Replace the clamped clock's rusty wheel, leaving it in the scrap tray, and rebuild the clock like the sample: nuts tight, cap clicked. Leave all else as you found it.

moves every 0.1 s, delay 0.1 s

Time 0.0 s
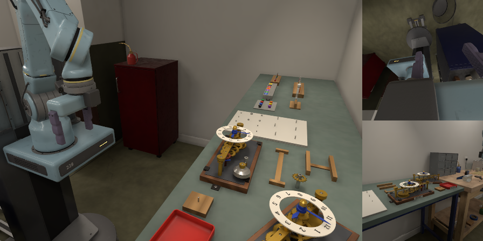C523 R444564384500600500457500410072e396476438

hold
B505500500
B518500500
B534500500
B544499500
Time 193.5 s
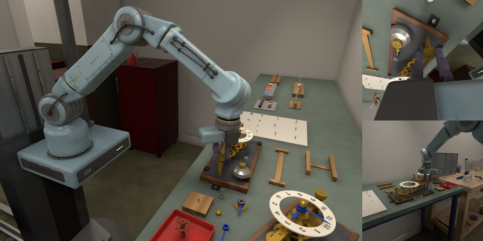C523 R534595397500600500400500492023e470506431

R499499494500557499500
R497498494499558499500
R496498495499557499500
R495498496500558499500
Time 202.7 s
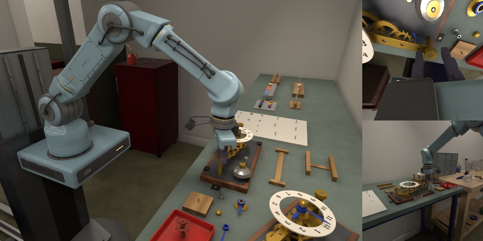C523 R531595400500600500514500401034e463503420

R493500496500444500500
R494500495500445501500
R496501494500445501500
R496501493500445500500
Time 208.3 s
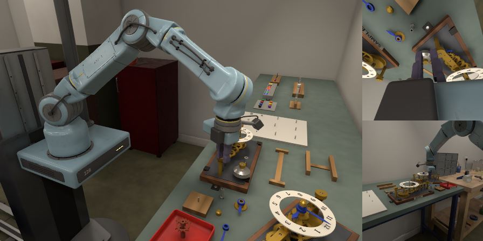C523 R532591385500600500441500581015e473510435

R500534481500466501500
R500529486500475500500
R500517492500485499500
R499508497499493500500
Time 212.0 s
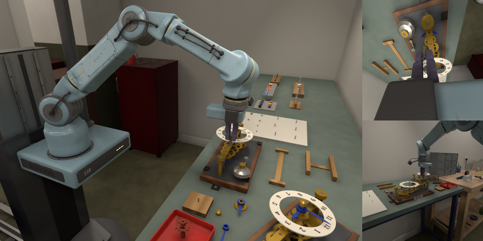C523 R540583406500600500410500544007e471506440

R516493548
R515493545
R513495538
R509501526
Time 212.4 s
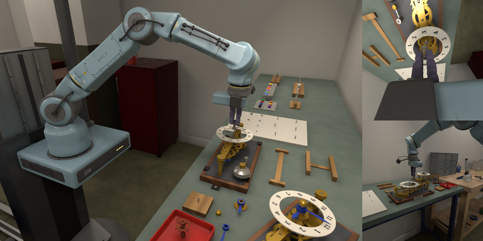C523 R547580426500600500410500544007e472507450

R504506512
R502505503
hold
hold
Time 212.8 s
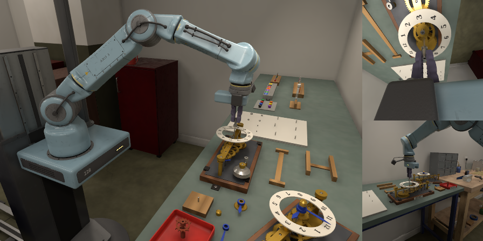C523 R549581431500600500410500544007e474509454

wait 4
R500501500
R500503501
R500505501
R500506501
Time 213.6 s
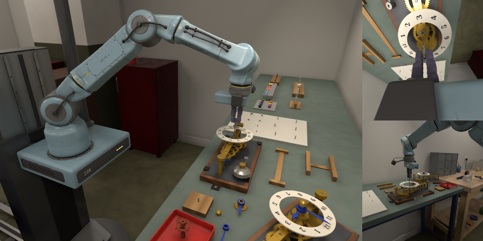C523 R549582431500600500410500544007e474509454

R500506500
R500507500
R500508501
R500505501
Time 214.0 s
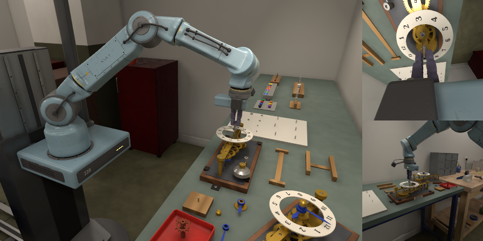C523 R549585431500600500410500544007e474510454

R500505500
R500506500
R500506500
R500505501
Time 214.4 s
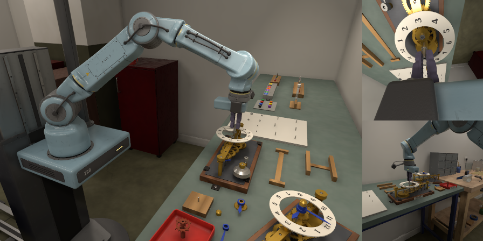C523 R549587431500600500410500544007e475510454

R500505501
R500506501
R500507500
R500506500
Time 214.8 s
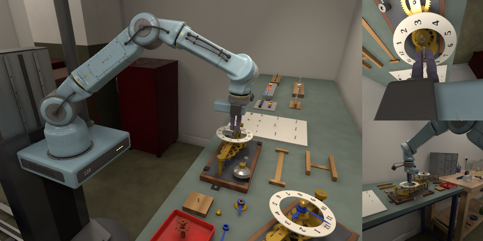C523 R549590431500600500410500544007e475511454

R500506501
R500505501
R501504501
hold
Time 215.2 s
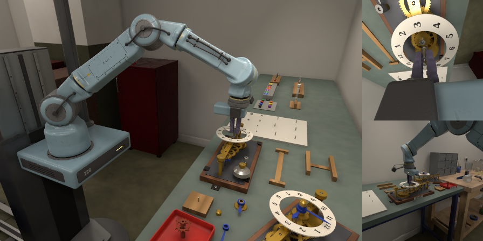C523 R549592431500600500410500544007e476512454

hold
R500500500
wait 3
R500500500500500500510
R500500500500500500507
hold
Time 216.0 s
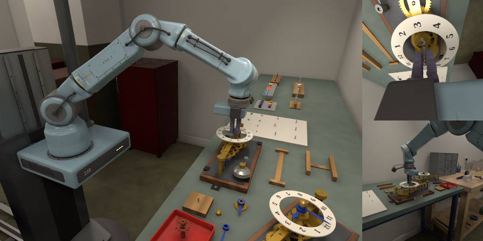C523 R549592431500600500410500544007e476512454

hold
R501498500
R502493500
R502487499
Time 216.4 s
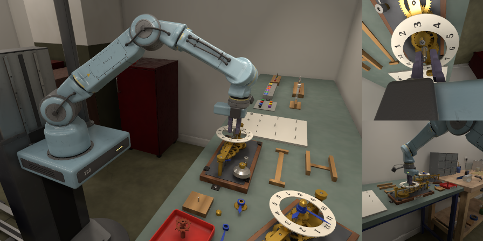C523 R549592431500600500410500544014e476512454

R500479498
R500479492
R499488481
R498501468
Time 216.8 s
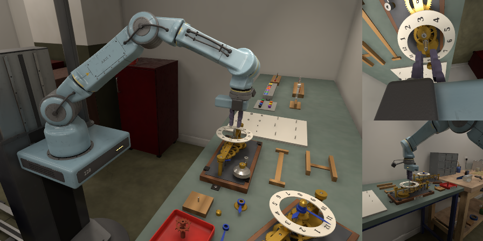C523 R549584430500600500410500544014e475510453

R497507456
R497510449500500500521
R497511448
R496512448
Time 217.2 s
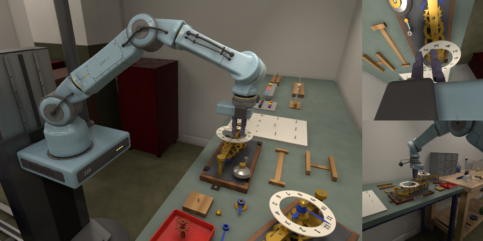C523 R548586412500600500410500544015e476512443

R496514447
R497518449
R497525453
R497529457
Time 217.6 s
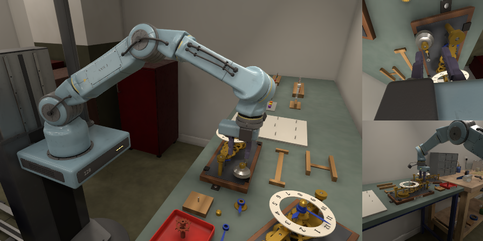C523 R547592389500600500410500544035e479519429

R497531458
R498528463
R499521474
R499513485
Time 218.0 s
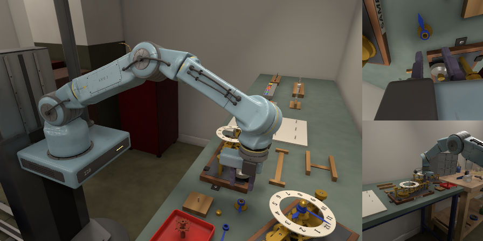C523 R546605372500600500410500544035e482530417

R500505494
hold
hold
hold
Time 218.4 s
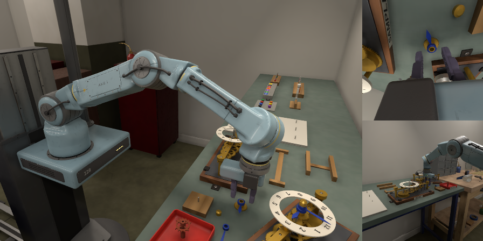C523 R545608368500600500410500544035e482534414

hold
R499504501
R499510501
R499515500
R499516500
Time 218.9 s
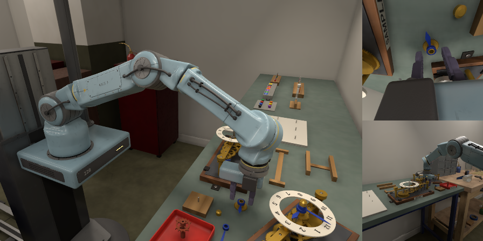C523 R545611368500600500410500544035e482534414

R498512501
R498506501
hold
R499500500
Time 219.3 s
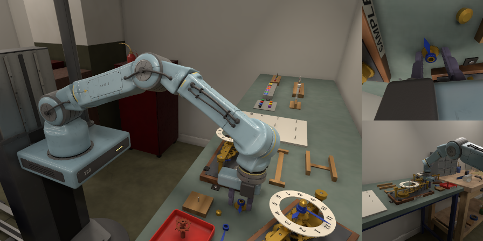C523 R544615368500600500410500544035e483536414

R499500500500500500465
hold
hold
R501500500
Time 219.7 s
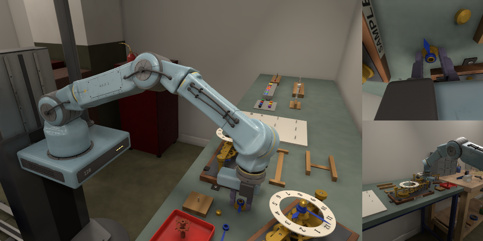C523 R544615368500600500410500545029e483535414

hold
hold
hold
hold
R500493500
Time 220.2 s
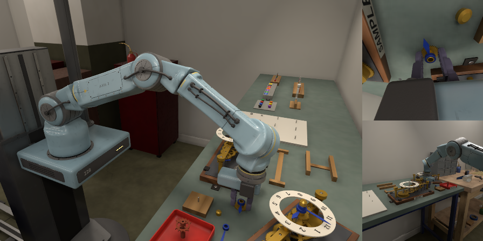C523 R544615368500600500410500544028e483536414

R500484500
R500475500
R500472502
R501473511500501500500
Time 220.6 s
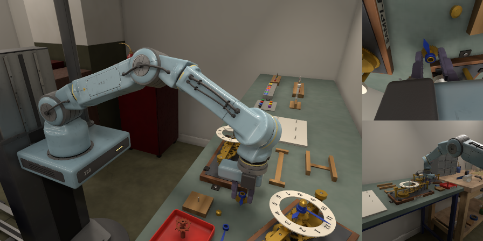C523 R544607368500600500410500545028e482533415

R502475523500502500500
R504479537500502500500
R505482546500502500500
R506483551500503500500
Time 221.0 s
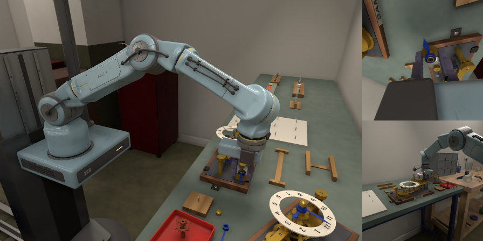C523 R546597380500600500412500547028e480525422

R506484551500503500500
R506485551500503500500
R506484552500503500500
R506485551500503500500
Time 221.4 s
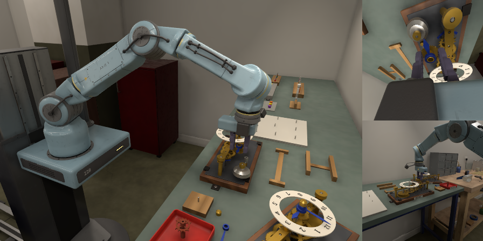C523 R548590403501600500414501551028e478516436

R506486550501503500500
R505488548501503501500
R505490541500502500500
R503498527500501500500
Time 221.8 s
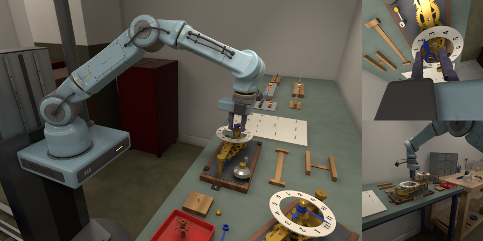C523 R551585424500600500416500554028e477512449

R501504514500501500500
R501505505
hold
hold
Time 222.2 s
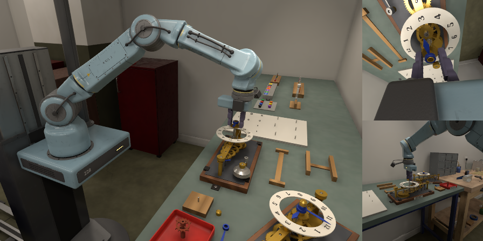C523 R551585430500600500417500556028e476512454

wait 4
R500501500
R500504500
R500506500
R500505501
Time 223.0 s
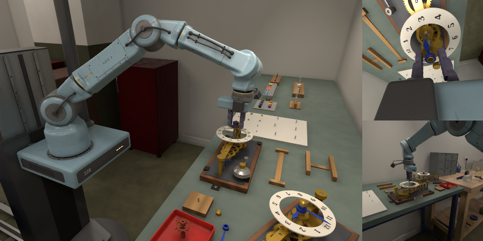C523 R551587429500600500417500555028e477512454

R500505501
R500506500
R500506500
R500506500
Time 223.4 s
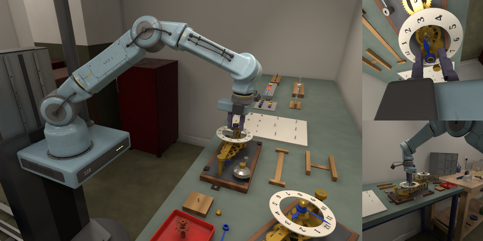C523 R551588430500600500417500555028e477513454

R500509500
R500500500
hold
hold
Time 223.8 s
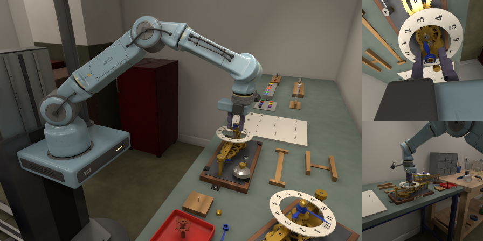C523 R551588430500600500417500555028e477513454

hold
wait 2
R501500499
R502501499
R501501500
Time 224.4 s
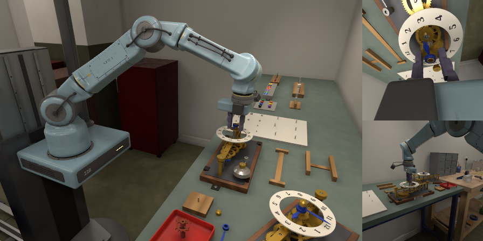C523 R551588430500600500417500555028e477513454

R500501501
R499501502
hold
R498501501
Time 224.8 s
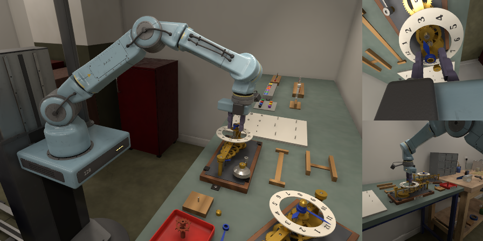C523 R551589430500600500417500555028e477513454

R498501499
hold
R500501498
R501500498
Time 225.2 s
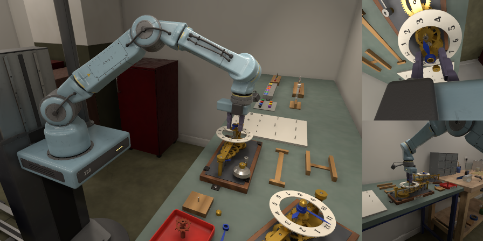C523 R551589430500600500417500555028e477513454

R502500499
hold
R502500501
R501500501
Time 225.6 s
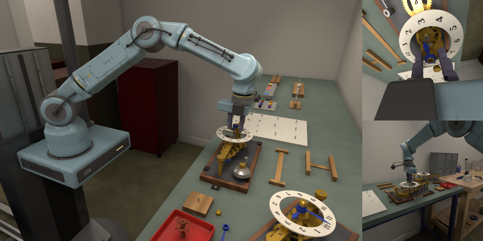C523 R551589429500600500417500555028e477513454

R500501501
R500502501
hold
hold
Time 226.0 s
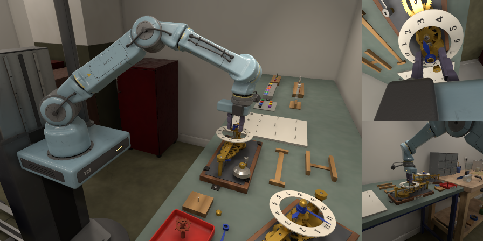C523 R551589429500600500417500555028e477513454

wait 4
R500502500
R500504500
R500506500
R500506500
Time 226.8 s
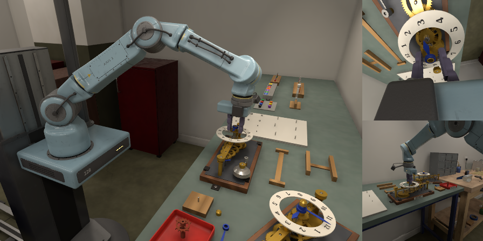C523 R551590429500600500417500555028e477514454

R500506500
R500506500
R500508500
R501500500
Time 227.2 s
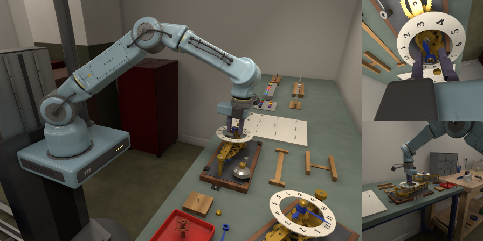C523 R551592429500600500417500555028e478514454

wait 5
R501501500
hold
hold
R501501501
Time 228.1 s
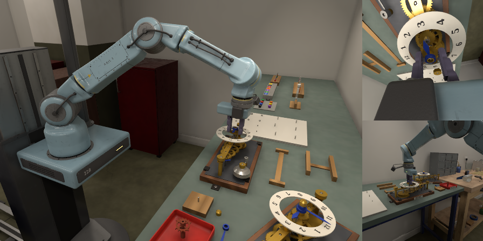C523 R551592429500600500417500555028e478514454

R500501502
hold
R499501501
hold
R499501500
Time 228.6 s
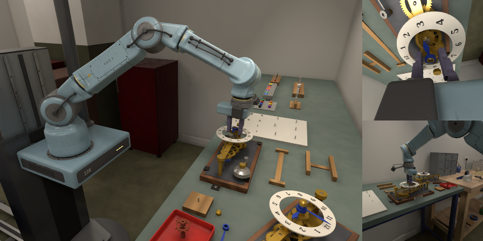C523 R551592429500600500417500555028e478514454

R499501499
R500501498
R501501498
R502501499
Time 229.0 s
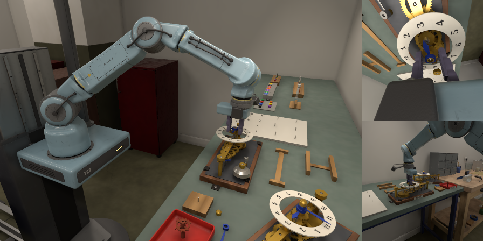C523 R551592429500600500417500555028e478514454

R502501500
R501500501
R500501501
hold
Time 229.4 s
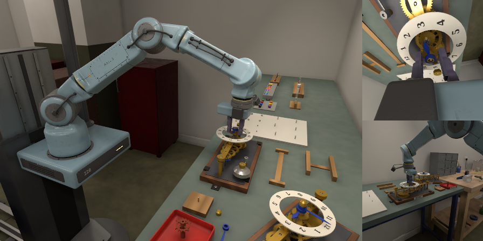C523 R551592429500600500417500555028e478514454

R500502500
hold
hold
hold
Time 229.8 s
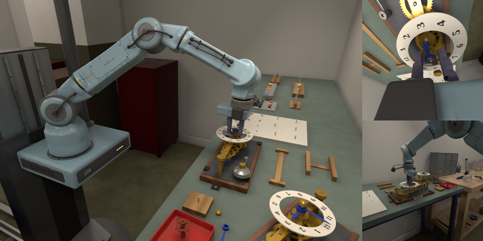C523 R551593429500600500417500555028e478514454

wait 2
R500501500
R500503500
R500505500
R500505500
R500505500
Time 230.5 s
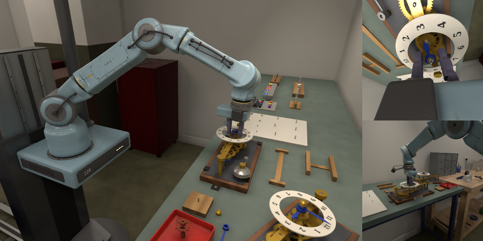C523 R551594429500600500417500555028e478515454

hold
hold
R500500500500500500510
R500501500500500500507
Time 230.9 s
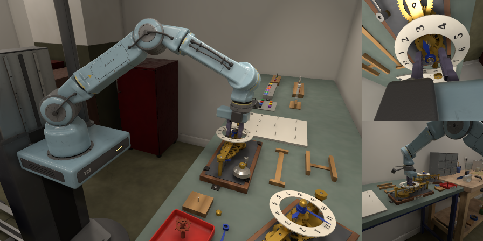C523 R551595429500600500417500555028e478515454

hold
R500500500
hold
R501496499
R502491499
